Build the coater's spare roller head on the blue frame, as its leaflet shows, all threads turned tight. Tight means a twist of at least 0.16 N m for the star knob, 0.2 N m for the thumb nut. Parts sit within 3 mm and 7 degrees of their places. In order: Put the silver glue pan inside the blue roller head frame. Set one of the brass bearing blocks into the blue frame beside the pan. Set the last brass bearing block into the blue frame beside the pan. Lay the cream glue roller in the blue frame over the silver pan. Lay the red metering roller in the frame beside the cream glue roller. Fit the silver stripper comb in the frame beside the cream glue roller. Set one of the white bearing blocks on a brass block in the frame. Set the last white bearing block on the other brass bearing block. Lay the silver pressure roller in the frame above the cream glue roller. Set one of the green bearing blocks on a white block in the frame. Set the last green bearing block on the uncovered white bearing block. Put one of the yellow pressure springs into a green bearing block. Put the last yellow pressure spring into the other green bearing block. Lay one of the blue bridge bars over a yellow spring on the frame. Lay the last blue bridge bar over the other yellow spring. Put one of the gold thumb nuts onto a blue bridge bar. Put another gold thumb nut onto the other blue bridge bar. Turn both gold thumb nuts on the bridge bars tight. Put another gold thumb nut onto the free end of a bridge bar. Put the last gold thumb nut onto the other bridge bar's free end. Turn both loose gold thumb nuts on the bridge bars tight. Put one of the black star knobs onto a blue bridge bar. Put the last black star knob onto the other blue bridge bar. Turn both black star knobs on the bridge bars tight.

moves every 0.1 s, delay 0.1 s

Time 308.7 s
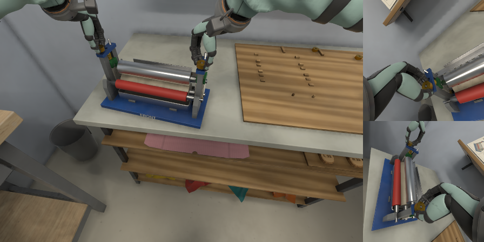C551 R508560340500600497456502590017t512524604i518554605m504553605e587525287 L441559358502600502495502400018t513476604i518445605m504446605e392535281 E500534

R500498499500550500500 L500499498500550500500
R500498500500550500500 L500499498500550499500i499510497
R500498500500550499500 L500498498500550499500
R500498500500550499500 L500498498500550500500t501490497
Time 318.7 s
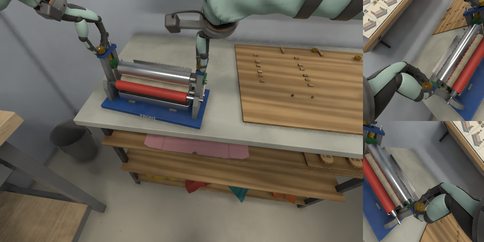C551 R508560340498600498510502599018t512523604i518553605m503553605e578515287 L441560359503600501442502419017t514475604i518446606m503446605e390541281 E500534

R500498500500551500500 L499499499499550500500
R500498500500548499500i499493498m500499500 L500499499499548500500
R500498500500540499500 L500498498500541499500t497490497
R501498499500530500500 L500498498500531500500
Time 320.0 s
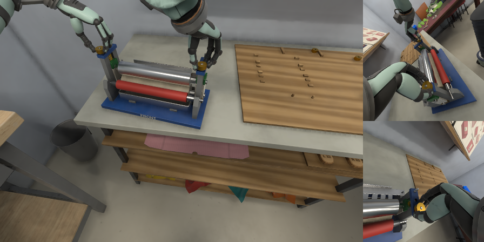C551 R509560341498600501585501552019t512521605i518553605m503554605e549502284 L441560359503600498400503496019t514476604i518445605m503445606e411539293 E500534

R500498498499462500500t500499499i500503500m500503500 L501496498499463500500t500502500i500498500m500498500
R501497498499453500500t499496499i500506500m500505500 L502496498499453500500t500505500i499495500m500495500
R501497498500449501500t500497500 L503497498500448500500i499495500m500496500
R501497498500448501500i500504500 L503497498500448499500i499497500
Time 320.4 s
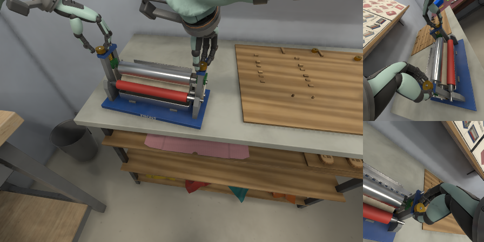C551 R509560341499600499547501588025t512519604i518556605m503557605e565506285 L441559359502600499416501446024t513478604i518441606m503441606e396543285 E500534

R501498498500448501500i500502500m500502500 L502497499500449499500t499502501
R501498498499449501500 L501498499500449499500i500501500
R501499499499449500500 L502498499501449499500m501500500
R501500499500448501500 L501498500500448500500
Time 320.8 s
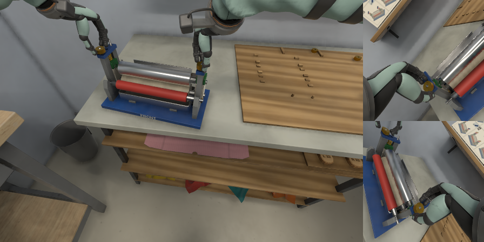C551 R508559340500600498470502595031t512517604i518560605m503561605e583520287 L441559359502600501479502402031t513482605i517438606m503439606e390536280 E500534

R501500499499448501500t500501500 L501499500500448500500
R502500499499448501500 L501500500500448500500
R501501499499448501500 L500500499500448500500
R500501499500450501500 L500500499500450501500
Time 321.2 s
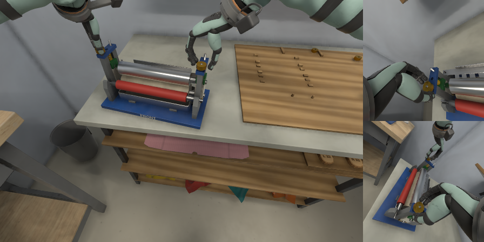C551 R509559340502600498411502546031t512518604i518560605m503561605e586533290 L441559359501600503554502416031t513482605i518439606m504439606e400528285 E500534

R500500498500458501500 L500499499500458501500
R500499498501469500500 L500498498500469500500
R499499498501483500500 L501498497500483500500
hold
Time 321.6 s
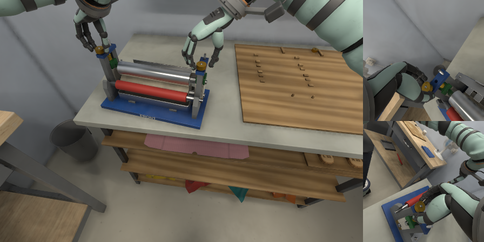C551 R509560340501600499401501484030t512518604i518560605m503561605e576538294 L441560359499600503593502465030t513482605i518439606m504439606e417520290 E500534

hold
hold
R500498499500501499500t500502500i500498500m500497500 L500498499500501500500t500496500i500504500m500504500
R500498499500503500500t500508500i500492500m500492500 L500498499500502500500t500493500i500506500m500506500
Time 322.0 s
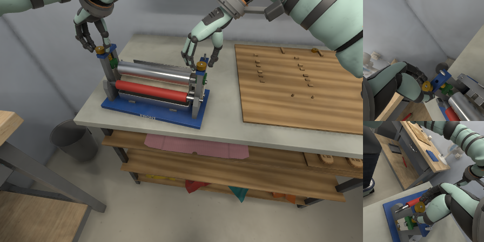C551 R509560340501600499402501480030t512518604i518560605m503561605e575538295 L441560359498600503595503469030t513482605i518439606m504439606e418519290 E500534

R500499498500506500500t500502500i500499500m500499500 L500499498499505500500i500506500
R501499498500509500500t501506499i500497499m500498499 L500499498500510500500t500496500i500506500m500506500
R500498499500518500500t501509498i499494499m500498499 L500498498500519500500t500498499
R499499499500529500500t501512497i499492498m500496499 L500499498500528500500t500493498i500504499m500502499
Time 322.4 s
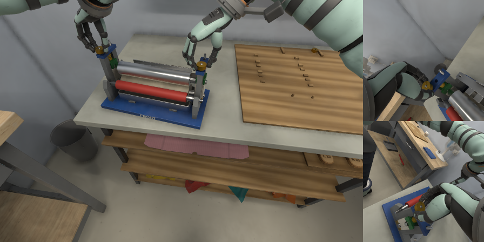C551 R509560340502600498401501488023t513522604i518558605m503557605e577538294 L441560359498600503592503461020t513477605i517444606m504444606e416520290 E500534

R500499498500539500500 L500499498500539500500t500487496i500507497m500502498
R500498498500546500500t502512497i500492498m500497499 L500498498500546499500t501484496i500509497m500503498
R499498499500549500500 L500498498500549499500m500504498
R499499500500550500500 L500498498500550500500i499510497
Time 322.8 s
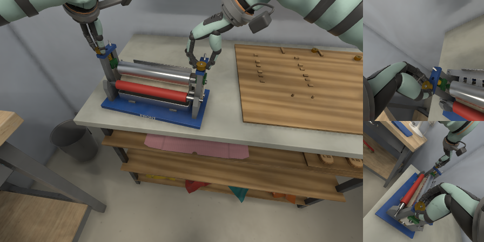C551 R509560340501600498410502543018t512525604i518556605m503555604e586534290 L441560359500600503557502418018t513475604i518445605m504445605e401528286 E500534

R499499500500550500500 L499498498500550500500t500487496m500505498
R500498500500549500500 L499498498500550499500
R500498500500550500500 L499498499500550499500
R500499500501550500500 L499498499500549499500
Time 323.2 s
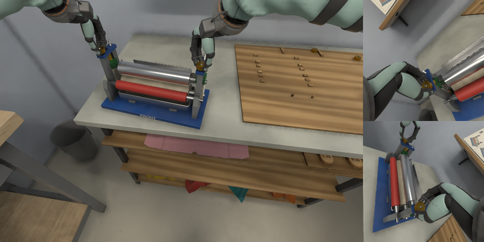C551 R508560340499600497464502593017t512524604i518555605m503554604e585522287 L441560359502600502485502401017t514474605i518445605m503445605e390537280 E500534

R500499500501550499500 L500498499500549499500
R500498500500551499500t503513496 L500498499500550499500
R500498501500551499500 L500498499500551500500
R501498501500549499500 L500498499500549500500
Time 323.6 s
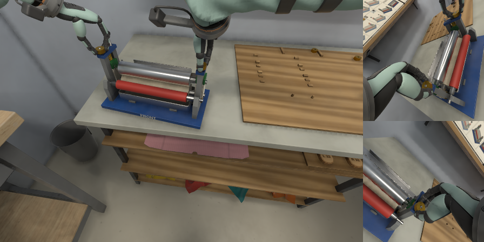C551 R508560340497600499538502592017t511524604i518554605m503554604e569509286 L441560359503600500421502438017t514474605i518445605m503445605e394543284 E500534

R501498500500540499500 L501498498500541500500
R501498500500530500500 L501498498500530500500
R501498499500517500500t506514496i499495498m500499500 L501498498500516501500t498489496i500511497m501506498
hold
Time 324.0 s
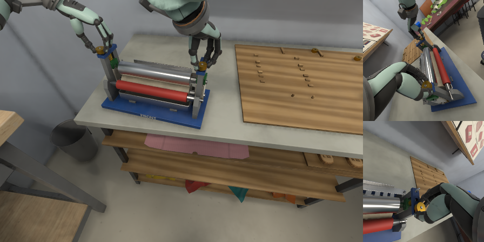C551 R509560341497600501584502554018t510523604i518553605m503554604e550503284 L441560359504600498400504496017t514474604i518444605m503444605e411540293 E500534

Lt498493498i500508498m501505499
Lt499492498i499508498
Rt503511497i500495499 Lt500493498i499506498m501504499
R501498500500498500500t501504499i500498500m500499500 L501498498500498500500t500497499i500502499m500501499
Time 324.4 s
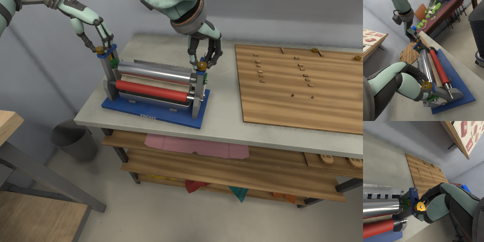C551 R509560341498600501587501550018t512524604i517554605m503554604e549502284 L441560359503600498400503500018t512475604i518445606m503445606e413539294 E500534

R501498500500495500500t500499500i500501500m500501500 L501498498500494500500t500500499i500499500m500500499
R501498500499486500500t500499500i500501500m500502500 L501497498500486500500t500501500i500499500m500499500
R500498499499475500500t500499500i500502500m500503500 L501497498500476500500t500501500i500498500m500498500
R500497498499463500500t500498500i500503500m500503500 L501497498500463500500t500502500i500498500m500497500e464515483
